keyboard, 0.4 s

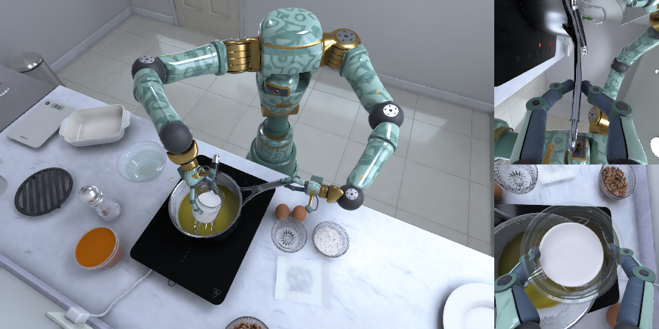R -101 573 250, 32 80 -52, -45 -35 -82, 57, tips 0 -37 96, 0 31 97. L 94 630 333, -94 12 32, -14 -99 -3, 4, tips 0 8 97, 0 -6 98. Camera 800, -1 85 53, 100 1 0

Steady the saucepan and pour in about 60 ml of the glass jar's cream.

R> a13 r1 w13 q4 j2 x15 thumb 0 2 0 index 0 -1 -1 L> x4 thumb 0 -12 -10 index 0 18 -14
